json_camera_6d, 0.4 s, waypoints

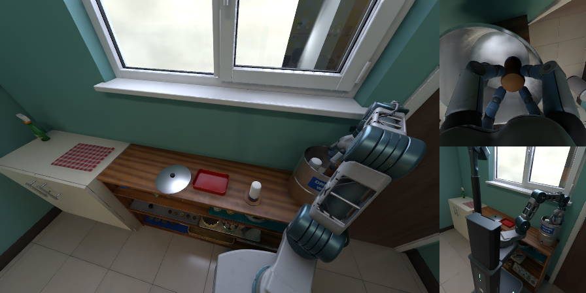R 544 82 671, 0 74 67, 34 64 -69, 46, tips 0 -33 158, 33 0 158, 0 32 157, -33 0 158. Base. Camera 768, 0 -74 -67
{"arm": {"position": [0.544, 0.082, 0.671], "rotation": [0.941, -0.226, 0.250, 0.338, 0.635, -0.695], "gripper": 0.046, "thumb": [0.000, -0.033, 0.158], "index": [0.033, 0.000, 0.158], "middle": [0.000, 0.032, 0.157], "ring": [-0.033, 0.000, 0.158]}, "base": [0.000, 0.000, 0.000]}

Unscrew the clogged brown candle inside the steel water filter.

{"arm": {"position": [0.544, 0.082, 0.671], "rotation": [0.388, -0.620, 0.682, 0.922, 0.262, -0.286], "gripper": 0.027, "thumb": [0.000, -0.008, 0.146], "index": [-0.002, 0.000, 0.139], "middle": [0.000, -0.002, 0.140], "ring": [0.003, 0.000, 0.139]}, "base": [0.000, 0.000, 0.000]}
